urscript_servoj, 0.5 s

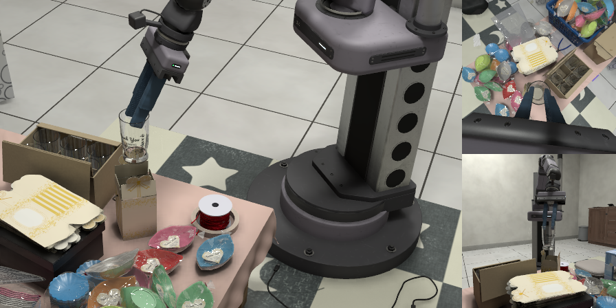R joints -21 36 93 -20 30 39, 601 153 272, 41 -3 -91, -5 -100 1, 26. Torso joints 432. Camera 958 1370 1091, -34 -74 -58, -92 39 5
servoj([-0.3593, 0.6274, 1.6306, -0.3534, 0.5261, 0.6812])
rq_move(202)
set_torso([0.432])

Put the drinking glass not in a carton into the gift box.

servoj([-0.3822, 0.6577, 1.5765, -0.3783, 0.5671, 0.7587])
rq_move(188)
